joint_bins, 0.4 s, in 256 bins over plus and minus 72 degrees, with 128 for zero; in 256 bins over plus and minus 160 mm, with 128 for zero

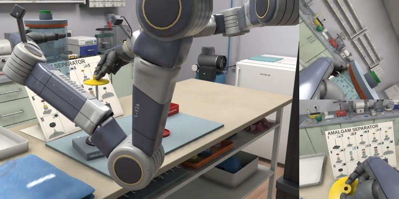R joints 35 78 -96 95 31 -52 118, 605 -36 275, 27 59 -76, 91 -41 1, 8, tips 15 30 124, 16 61 125, 7 44 65, -10 42 58, -22 41 52. L joints 16 18 6 103 73 -58 38, 559 174 426, 34 -93 12, -94 -34 0, 94, tips 15 7 125, 20 -101 125, 4 -102 126, -13 -102 122, -28 -103 103. Torso joints 735. Base. Camera -280 663 515, 65 -70 -28, -73 -68 0

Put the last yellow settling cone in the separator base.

128 126 127 127 126 129 128 0 128 128 128 128 128 128 128 128 128 128 128 128 128 128 128 128 128 128 128 128 128 128 211 128 128 128 128 128 128 128 128 128 128 128 128 128 128 128 128 128 128 128
